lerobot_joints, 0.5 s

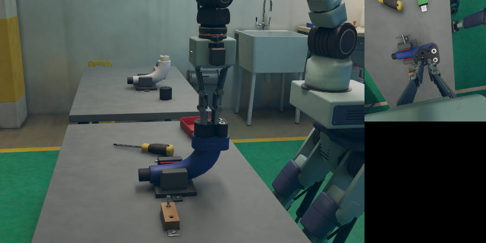R joints -26 26 6 100 -3 54 -61, 452 251 191, 0 0 -100, -100 -7 0, 15. Torso joints 344. Base. Camera 662 1175 476, -15 -94 -30, -99 15 2
{"j1.pos": -26.3, "j2.pos": 25.9, "j3.pos": 5.6, "j4.pos": 100.1, "j5.pos": -3.0, "j6.pos": 54.2, "j7.pos": -60.7, "grip.pos": 11, "t1.pos": 344.5, "forward.pos": 0.0, "left.pos": 0.0, "turn_left.pos": 0.0}

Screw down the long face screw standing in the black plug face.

{"j1.pos": -23.5, "j2.pos": 25.5, "j3.pos": 8.8, "j4.pos": 100.1, "j5.pos": -4.5, "j6.pos": 54.8, "j7.pos": -73.3, "grip.pos": 11, "t1.pos": 344.6, "forward.pos": 0.2, "left.pos": 0.0, "turn_left.pos": 0.0}
